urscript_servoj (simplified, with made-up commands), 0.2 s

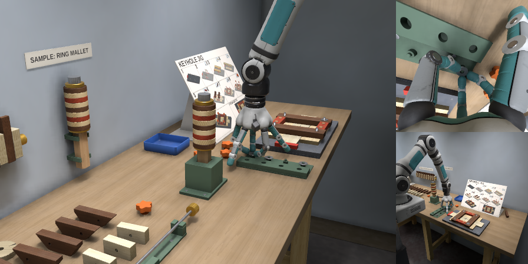R joints -3 45 112 0 23 36, 533 25 857, 0 0 -100, 84 -55 0, 19, tips 0 -17 133, 105 -34 135, 11 14 133, -10 14 133, -104 -34 137. Torso joints 777. Base. Camera 182 1109 1309, 42 -85 -32, -90 -44 -1
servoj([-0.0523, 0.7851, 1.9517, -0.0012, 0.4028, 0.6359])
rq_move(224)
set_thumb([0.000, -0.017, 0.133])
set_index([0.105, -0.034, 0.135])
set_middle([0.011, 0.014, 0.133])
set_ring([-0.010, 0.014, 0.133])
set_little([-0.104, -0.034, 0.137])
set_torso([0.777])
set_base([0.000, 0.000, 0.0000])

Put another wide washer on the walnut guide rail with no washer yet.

servoj([-0.0334, 0.7211, 1.9955, -0.0031, 0.4244, 0.6100])
rq_move(249)
set_thumb([0.000, -0.014, 0.130])
set_index([0.100, -0.032, 0.139])
set_middle([0.009, 0.012, 0.131])
set_ring([-0.008, 0.011, 0.130])
set_little([-0.105, -0.034, 0.136])
